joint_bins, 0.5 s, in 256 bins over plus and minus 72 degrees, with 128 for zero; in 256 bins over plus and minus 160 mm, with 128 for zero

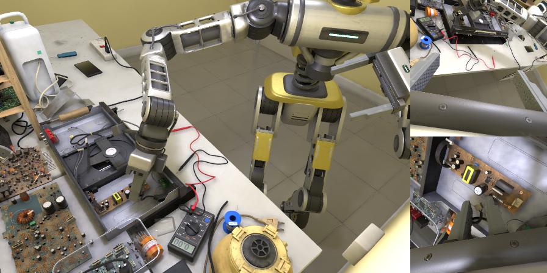R joints 48 70 -54 94 -125 69 -65, 505 -460 76, 40 -21 -89, -91 -3 -40, 21. L joints 39 5 -18 132 -108 98 16, 334 -29 315, 10 -90 -43, -90 -27 36, 110. Torso joints 352. Camera 863 -265 610, -74 -8 -67, -15 99 5

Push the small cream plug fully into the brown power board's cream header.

128 128 128 127 128 128 128 0 128 128 128 128 128 128 128 255 128
